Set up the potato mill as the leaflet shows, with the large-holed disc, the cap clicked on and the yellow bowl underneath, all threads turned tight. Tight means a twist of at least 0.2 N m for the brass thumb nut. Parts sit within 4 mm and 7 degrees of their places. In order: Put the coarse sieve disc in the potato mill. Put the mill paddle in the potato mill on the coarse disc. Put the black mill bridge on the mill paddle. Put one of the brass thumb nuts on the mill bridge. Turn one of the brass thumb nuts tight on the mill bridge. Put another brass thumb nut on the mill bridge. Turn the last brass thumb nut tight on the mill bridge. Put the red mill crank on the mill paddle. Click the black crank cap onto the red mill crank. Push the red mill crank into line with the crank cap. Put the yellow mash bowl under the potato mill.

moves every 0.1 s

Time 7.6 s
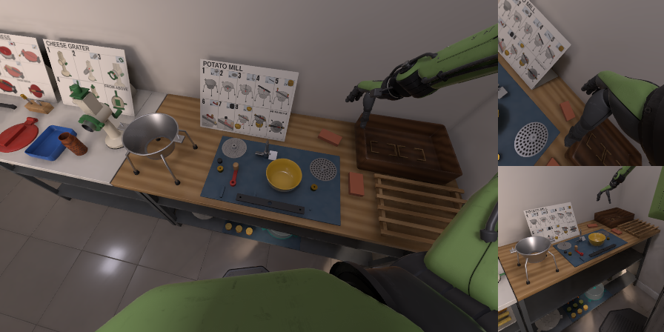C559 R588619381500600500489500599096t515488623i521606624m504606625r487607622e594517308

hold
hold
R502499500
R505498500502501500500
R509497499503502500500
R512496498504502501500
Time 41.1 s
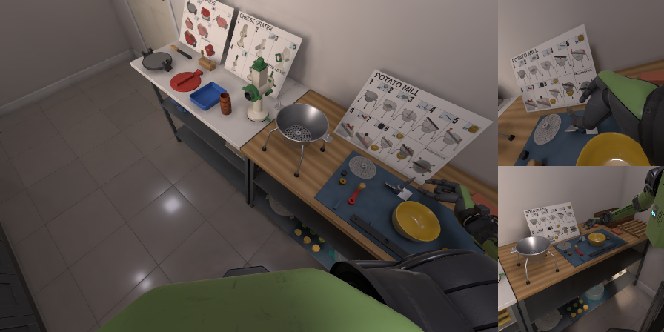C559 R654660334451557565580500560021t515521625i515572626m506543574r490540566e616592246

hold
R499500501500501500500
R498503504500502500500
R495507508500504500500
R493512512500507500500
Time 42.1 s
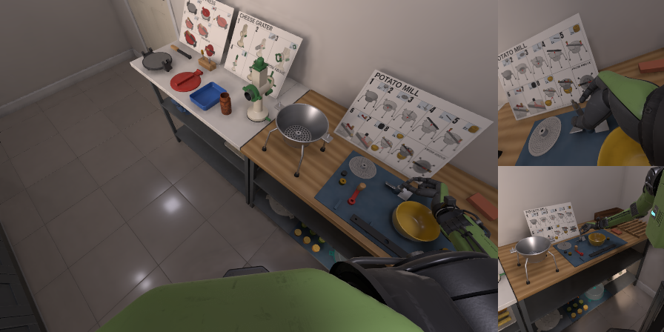C559 R650668342461557572588500547021t515521625i515572626m506543574r490540566e610601249

R499503502500501500500
hold
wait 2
Rt500507500i500494500
hold
Ri500494500
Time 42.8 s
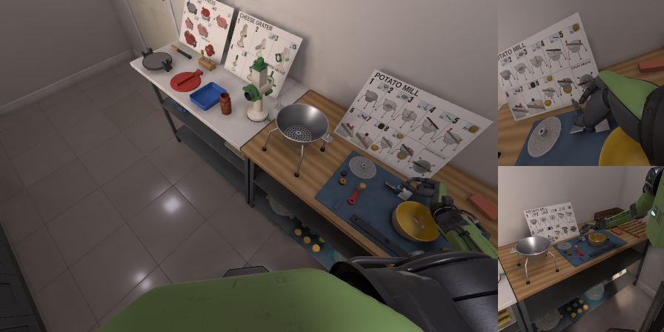C559 R649669343462557572588500547017t515524625i515570626m506543574r490540566e610602249

Rt499505500i500494500
Rt500505500i501494500
Ri501494500
Rt500505500i500494500
Rt500505500i500494500
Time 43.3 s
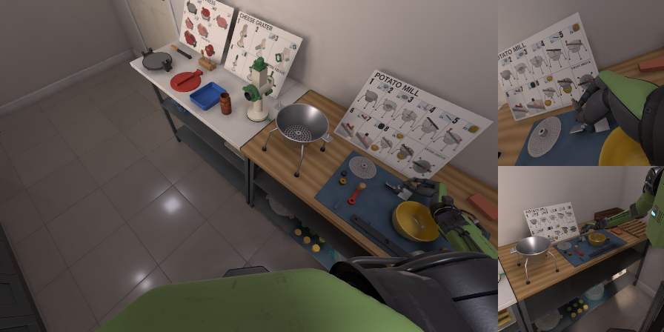C559 R649669343461557572588500547004t515532625i516560626m506543574r490540566e610601249

Rt500501500i501493500
Rt500507498i501492498
Rt502518493i503483492m500500497r500500498
Rt503529488i505475487r500500497
Rt503530487i505474486m500500497
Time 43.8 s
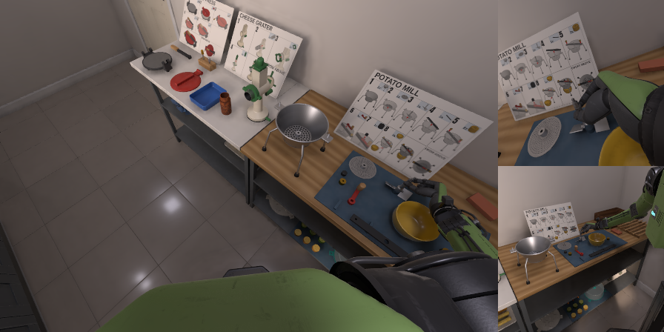C559 R649669343461557572588500547001t515534624i516557626m506544573r490540565e610601249

Ri505473487m500500497r500500497
Rm500500497r500500497
Rt503528488m500500497
Ri505472486m500500497r500500497
Rr500497501
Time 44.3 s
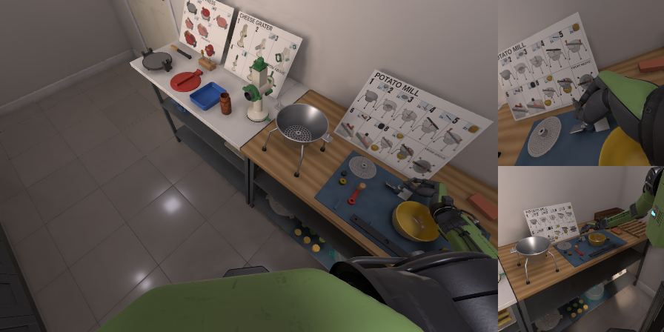C559 R649669343461557572588500547000t515535624i516557626m506544567r490540560e610602249

hold
hold
Rr500498503
hold
Rr500498503
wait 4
R500492500500498500500
R500485500500496500500
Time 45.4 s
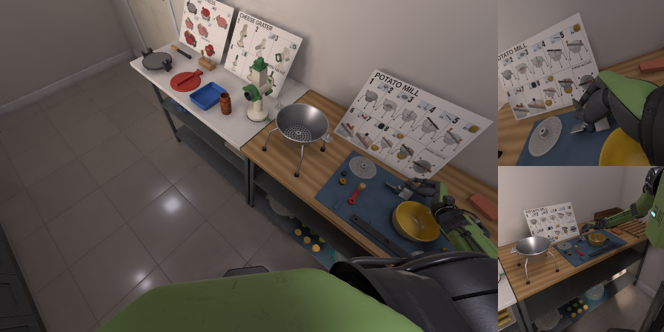C559 R649667343460557572588500548000t515535624i516557626m506544567r490535565e610601249

R501480501500495499500
R499481501500495500500
R494481506500495500500
R487480511499495501500
R481477516498496501500
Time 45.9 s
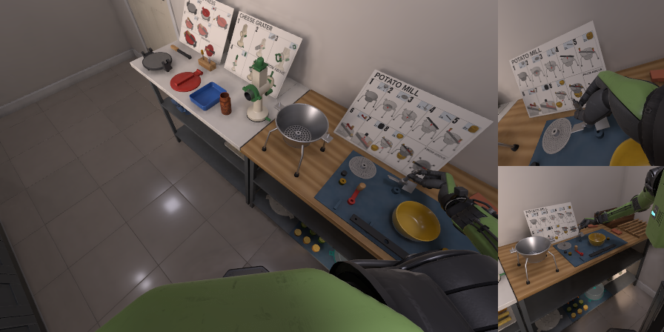C559 R647659345455558568583501555000t514535624i516557626m506544567r490535565e616593247

R477473519497497501500
R471470523497498501500
R467468526497499501500
R464469528499503499500
R462471528501506498500
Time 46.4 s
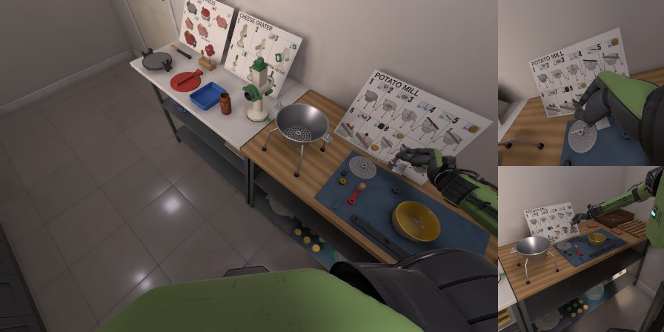C559 R632644357453560565583504556000t514535624i516557626m506544567r490535565e622580249

R460475527504507498500
R458477527507506497500
R457480527507505497500
R457481528507505498500
R456483528505505499500
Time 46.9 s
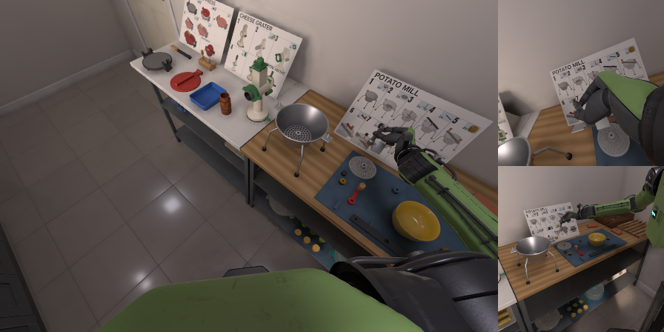C559 R611632371464555575588495546000t514535624i516557626m506544567r490535565e615593252

R454484529503504499500
R453485528500503499500
R453485526
R452486525498499501500
R452489523498497502500
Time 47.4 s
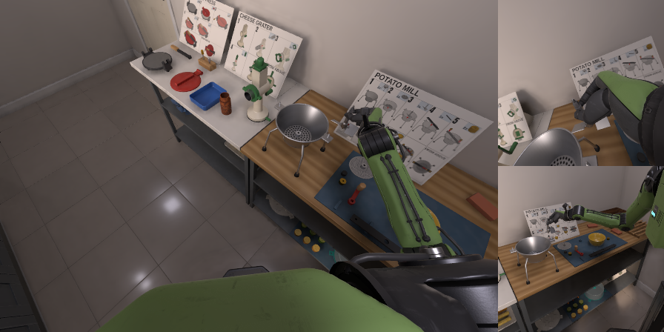C559 R587625385467555577590495543000t514535624i516557626m506544567r490535565e593615266

R450492521498495502500
R450496518498493502500
R450501516498492501500
R452507514498491501500
R457511511499492501500
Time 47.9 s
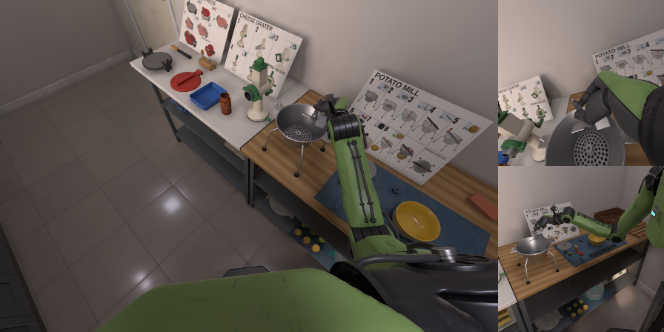C559 R561624394457557570585499553000t514535624i516557626m506544567r490535565e571623278

R466515507499493502500
R480521504
R493526501500497501500
R499525499
R500519499
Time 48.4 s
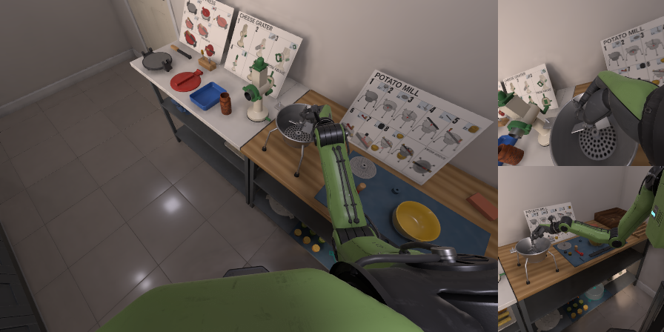C559 R552635396451557566581500559000t514535624i516557626m506544567r490535565e563626278

R500510500500499500500
hold
hold
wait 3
R500500499499500500500
R501502499498501501500
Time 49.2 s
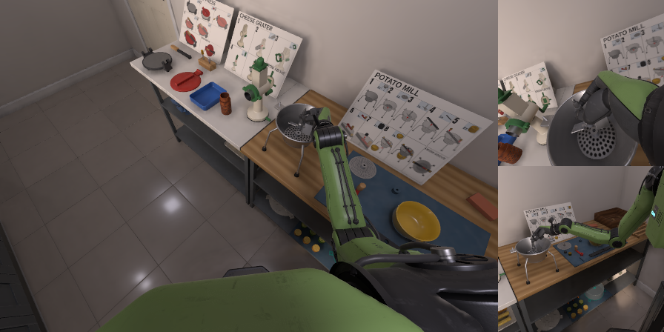C559 R552638396451557566580501560000t514535624i516557626m506544567r490535565e562626277

R501504499498502502500
R501505499498502502500
R500505499
R500505500
R500505500500500500500
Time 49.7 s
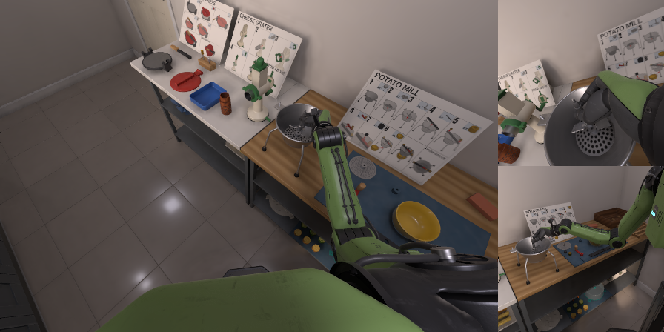C559 R552640396451558565581504558000t514535624i516557626m506544567r490535565e562626277

R500505500
R500505499
R500505499
R500505500500500500500
R500505500
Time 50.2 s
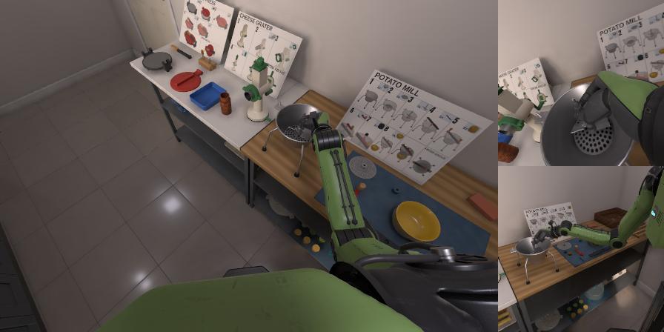C559 R552643396451558565581504558000t514535624i516557626m506544567r490535565e562627277

R500504500
R500504500
R500503500
R499503500
hold
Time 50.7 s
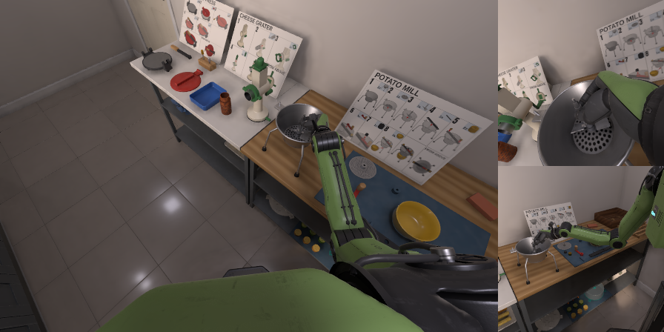C559 R552645396450558565581504558000t514535624i516557626m506544567r490535565e562627277

hold
hold
Rt502515495i503485494r500499501
Rt499500500i500499500r500500499
Rt500498500i500501500r500500499
Rt500497500i499502500r500501500
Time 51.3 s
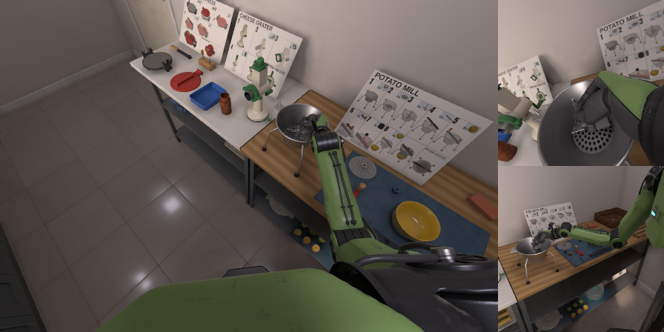C559 R552645396450558565581504558003t513533624i516559626m506544567r490535564e561627277

Rt500497499i499503499
Rt501493500i499508500m500500502r500501501
R500500500500500500500t501489500i499513500m500500505r500503501
Rt501491500m500500505r500504501
Rt501495500m500500505
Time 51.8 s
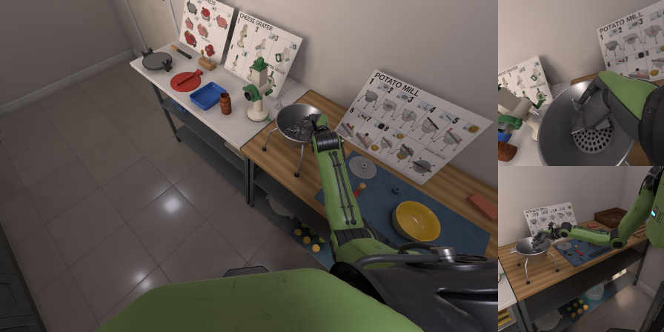C559 R552645396450558565581504558020t514523624i515571626m506544571r490538566e561627277

Rm500500502r500502500
Rm500500502
hold
R500500499
hold
R502497497
R505491494500501500500
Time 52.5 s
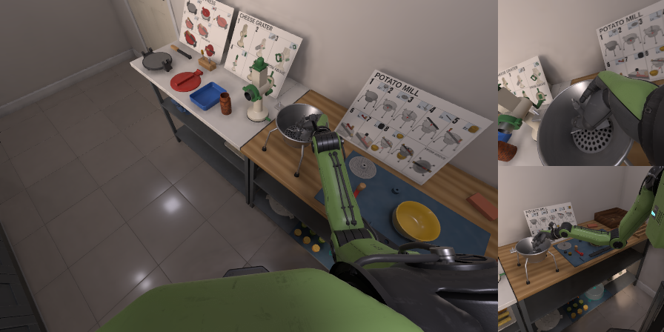C559 R552645396450558565581504558022t515521624i515573626m507543574r490540566e562627276

R507485490500502500500
R509481487500502500500
R509479486499502498500
R509477486497501495500
R511478481495501493500
